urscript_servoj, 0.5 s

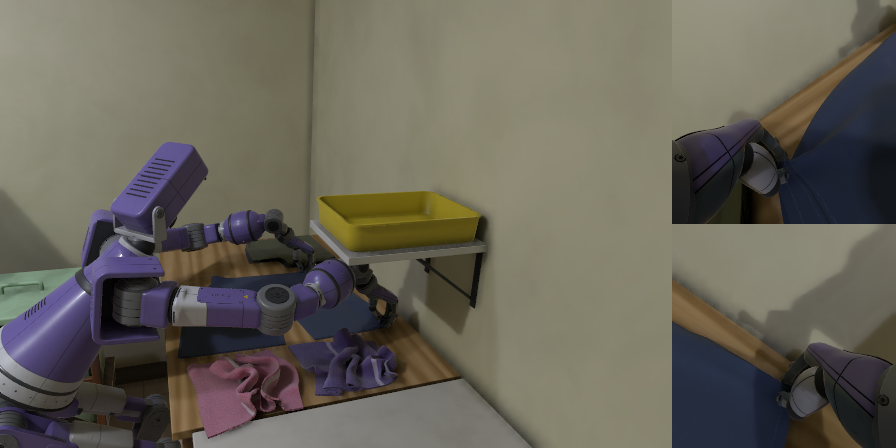R joints 122 26 -73 54 -126 66 -142, 776 -199 15, 1 0 -100, 99 -13 1, 0, tips 17 46 121, 21 59 126, 4 56 124, -12 52 122. L joints 111 40 -58 76 58 -70 22, 715 232 16, 1 -1 -100, -99 14 -2, 0, tips 13 -47 120, 21 -60 125, 3 -61 125, -12 -54 122. Torso joints 204. Base. Camera 18 -1293 731, 45 84 -30, 89 -46 4
servoj([2.1266, 0.4491, -1.2691, 0.9463, -2.1951, 1.1560, -2.4839]) # right
rq_move(255) # right
set_thumb([0.017, 0.046, 0.121]) # right
set_index([0.021, 0.059, 0.126]) # right
set_middle([0.004, 0.056, 0.124]) # right
set_ring([-0.012, 0.052, 0.122]) # right
servoj([1.9360, 0.7066, -1.0132, 1.3290, 1.0074, -1.2130, 0.3848]) # left
rq_move(255) # left
set_thumb([0.013, -0.047, 0.120]) # left
set_index([0.021, -0.060, 0.125]) # left
set_middle([0.003, -0.061, 0.125]) # left
set_ring([-0.012, -0.054, 0.122]) # left
set_torso([0.204])
set_base([0.000, 0.000, 0.0000])

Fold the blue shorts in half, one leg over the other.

servoj([2.1235, 0.5977, -1.2838, 1.2933, -2.3193, 1.1940, -2.2845]) # right
set_thumb([0.021, 0.079, 0.100]) # right
set_index([0.019, 0.031, 0.113]) # right
set_middle([0.005, 0.045, 0.119]) # right
set_ring([-0.012, 0.051, 0.122]) # right
servoj([1.8903, 0.8018, -0.9832, 1.5179, 0.9333, -1.1654, 0.4883]) # left
set_thumb([0.021, -0.077, 0.101]) # left
set_index([0.020, -0.035, 0.114]) # left
set_middle([0.005, -0.045, 0.119]) # left
set_ring([-0.012, -0.054, 0.121]) # left
